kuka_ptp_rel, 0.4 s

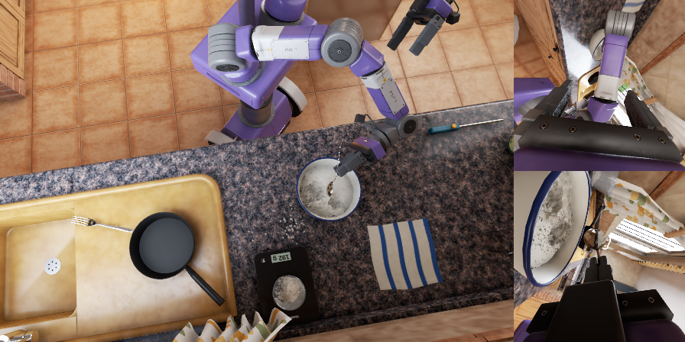R joints -34 77 -47 70 -44 94 7, 494 -261 149, -30 -95 -12, 47 -26 84, 5. L joints -27 22 -41 99 -126 -82 3, 442 77 293, 0 -87 -49, 54 -41 73, 94. Torso joints 259. Camera 438 -582 1047, -15 19 -97, 81 59 -1

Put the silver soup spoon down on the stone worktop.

R: PTP_REL {A1 -0.25, A2 -0.01, A3 -0.39, A4 -0.24, A5 2.34, A6 0.86, A7 4.22}
R: GRIP(0.0)
